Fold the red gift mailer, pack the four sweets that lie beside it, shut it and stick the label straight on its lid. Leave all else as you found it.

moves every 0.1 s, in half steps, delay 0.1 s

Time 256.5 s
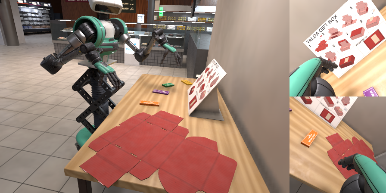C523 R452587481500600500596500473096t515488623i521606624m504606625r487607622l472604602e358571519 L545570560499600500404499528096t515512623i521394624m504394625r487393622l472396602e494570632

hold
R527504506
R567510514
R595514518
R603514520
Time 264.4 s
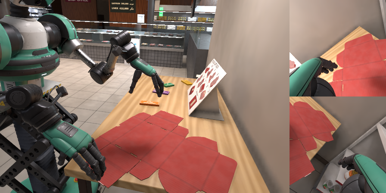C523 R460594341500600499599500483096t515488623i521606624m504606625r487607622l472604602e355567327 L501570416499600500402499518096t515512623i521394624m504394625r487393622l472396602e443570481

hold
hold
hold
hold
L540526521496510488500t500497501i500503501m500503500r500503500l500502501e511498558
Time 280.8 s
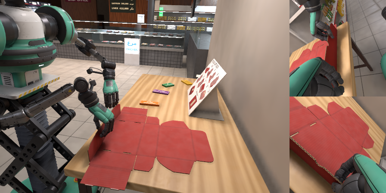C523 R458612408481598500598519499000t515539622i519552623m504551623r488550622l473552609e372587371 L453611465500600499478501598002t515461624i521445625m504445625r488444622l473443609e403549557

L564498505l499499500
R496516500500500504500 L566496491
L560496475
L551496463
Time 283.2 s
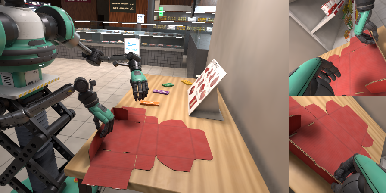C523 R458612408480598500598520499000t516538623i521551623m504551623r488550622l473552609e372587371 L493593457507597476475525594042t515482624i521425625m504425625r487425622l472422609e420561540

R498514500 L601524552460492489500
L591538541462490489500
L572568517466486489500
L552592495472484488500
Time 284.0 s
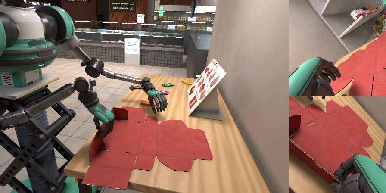C523 R458612408480598500598520499000t516539622i521552623m504551623r488551622l473552609e372587371 L519617464524578443470562572041t515481624i521425625m504425625r487425622l472422609e424573519

L502502498500500500500
hold
hold
hold
hold
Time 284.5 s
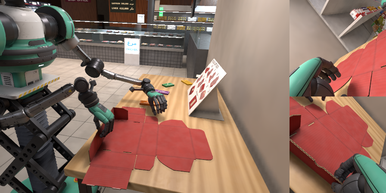C523 R458612408480598500598520499000t516539622i521552623m504551623r488551622l473552609e372587371 L519618464524578443470562572041t515481624i521425625m504425625r487425622l472422609e424573517

L502502500
hold
L502502500
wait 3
R500490500 L496506502500498500500
R502464500 L490510504500496500500
R504444500
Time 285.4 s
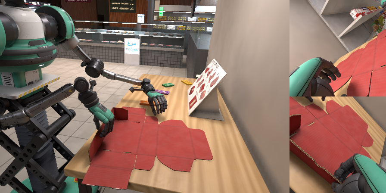C523 R458612408479598500598521499000t516539622i521552624m504552624r487551622l473552609e372587371 L519618464524578443469562572041t515481624i521425625m504425625r487425622l472422609e424573518

R504438500t502524488m500495497 L494502500
R504438500e536494497 Lt500502501
R504444500t502526487i499487495m500492497r501495498l500497500e542488481 L500500496
R502464500e530490480 L500500484
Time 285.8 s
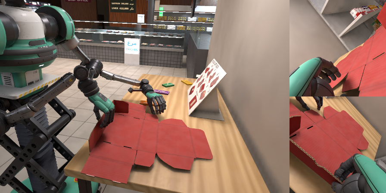C523 R459599408479598500598521499000t516539622i521553624m504552624r487551622l473552609e378586371 L518619465525578443469562572040t515480624i521425625m504425625r487425622l472422609e422574518

L498502468t500503500
L493502458
R500504500 L493502460
R498526500 L496502476
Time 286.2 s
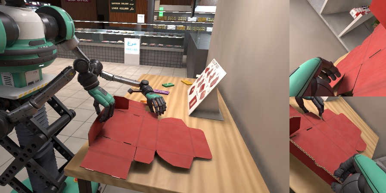C523 R459595408479598500598521499000t516539622i522552624m504551624r488549622l473550609e382585369 L517619459525578443469562572041t515481624i521425625m504425625r487425622l472422609e422575517

R496550500 L498502490t501502501
R496560500t502527487m501494497r500499499 L500496496
R496558500 L500490494
R496550500 L500486494
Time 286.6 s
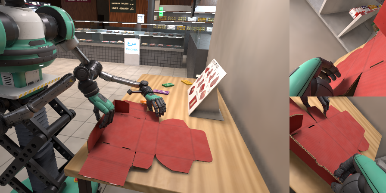C523 R458603408479598500598521499000t517539622i522552624m504551624r488548621l473550609e378585368 L517618456525579443469562572042t514482625i521425625m504425625r487425622l472422609e421576516

R496538500 L498486494
R498530500r500500501 L498490498
R498524502 L500492498t501498499i500502500m500502500r500502500l500503500
R498516500 L502482492506506502500t500494499m500501500r500505500l500505500
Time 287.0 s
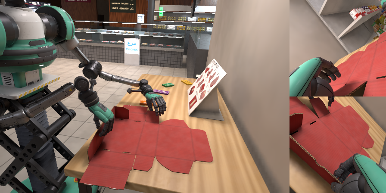C523 R458612408479598500598521499000t517539623i522552624m504551624r488549621l473550609e374586367 L517616455525578443469562572044t515484625i521425625m504425625r487425622l472422609e421576516

R496516500t501528486m500494497r501496498 L504468480512512504500t501485497i500505499m500502499
L501464464516516506500t501477495i500509498m500504499
L497468448516518506500t502478494i500509498m500505499l500501500
L495480436516520506500t499508502i500497501m500500501r500498500l500498500
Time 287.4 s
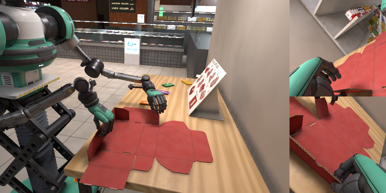C523 R458612408480598500598520499000t517538623i522552624m504550624r488548621l473550609e373586367 L516611451519583447473556578027t516472623i521431624m504428624r487429622l473427609e425573517

Rt501527487r500498499 L497494432516518506500t499518504
L497512434516518504500t499521504r500498500
Rt501528486 L497526440516518504500t500512501
L495536452514516502500
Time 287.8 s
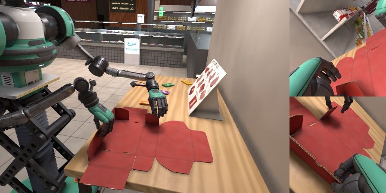C523 R458612408480598500598520499000t517538623i522552624m504550624r488548621l473550609e373586367 L515610437509589456483545587038t514481625i521428625m504428625r487427622l473425609e433569511

L497538464512514502500t501502500
L498538476512512502500t501499500
L502526486508508500500t501497500
L502492500504504500500t501495500
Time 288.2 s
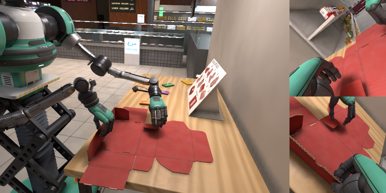C523 R458612408480598500598520499000t516538623i522552624m504550624r488548621l473550609e373586367 L513617430503593464492536593043t515487625i521428625m504428625r487427622l473425609e439565501

L500458514t500494500
Rt502526487i497486494r500497498 L505426538t500495500e499492556
L501412560t499496499
L495414574496498500500
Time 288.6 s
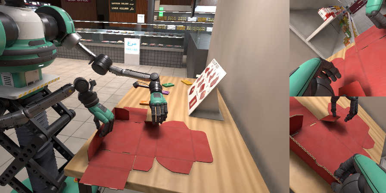C523 R458612408480598501598520499000t516538623i520551624m504550624r488548621l473550609e373586367 L514610433503594466494534594038t516481625i521428625m504428625r487427622l473425609e439564506

L485426582492494500500t500499500
L465456595486488498500
L446482605478482496500
L438496611474478494500
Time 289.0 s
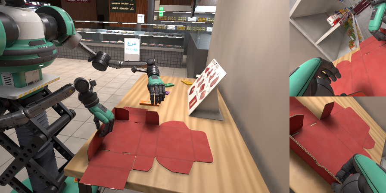C523 R458613408480598500598520500000t516538623i517551624m504549623r487547621l473550609e373586367 L510594450506592461490539591036t515479624i521428625m504428625r487427622l473425609e432564523

Rr501499500 L438498611474476494500
L438500609474476494500
L438502607474478494500
Rt502527487i503486493m501495498 L446516601476480496500
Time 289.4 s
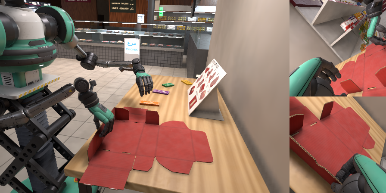C523 R458613408480598500598520500000t516538623i517551624m504549623r488547621l473550609e373586367 L497593473518583447477556579036t515479625i521428625m504428625r487427622l473425609e406568541

L459534591480484498500
L479568566488492498500
L497594542e498520478
L504598516e516518476
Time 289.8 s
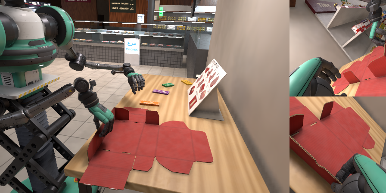C523 R458613408480598500598520500000t516538623i517551623m504550624r488547621l473550609e373586367 L488600491527574438471567568036t515479625i521428625m504428625r487427622l473425609e389571542

L504582500
L502548494
hold
R498512498
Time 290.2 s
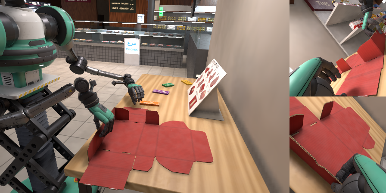C523 R458613408480598500598520500000t516538623i517551623m504549623r488547621l473550609e373586367 L489616493527573438471568567036t515479625i521428625m504428625r487427622l473425609e393575537

hold
R498506498 L502500498
R500480498t501527487i502485493 L512502492500502500500
R504448498 L520504488500506500500
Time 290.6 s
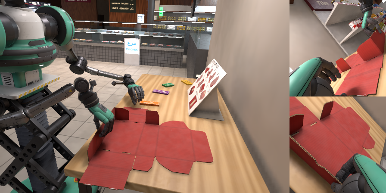C523 R458613408480598500598520500000t516538623i517551623m504550624r488547621l473550609e373586367 L489616493527574438471568568036t515479625i521428625m504428625r487427622l473425609e393575537

R506422498i501486494 L516502492
R506424500i497492497 L506500496
R502450500i495495498r500499499 L498500484
L494500468
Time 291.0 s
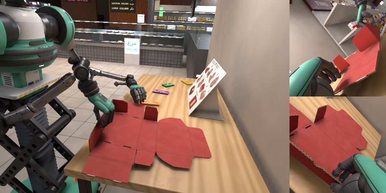C523 R459600408479598500598521499000t518538623i526551624m504550624r488548621l473550609e379585368 L492617491525574437473568568036t515479625i521428625m504428625r487427622l473425609e397575536

Rt500526488i497489495r500497499 L493500460
R502506500i498486494m501493496 L493498462
R500530500 L496498476500502500500
R496558500
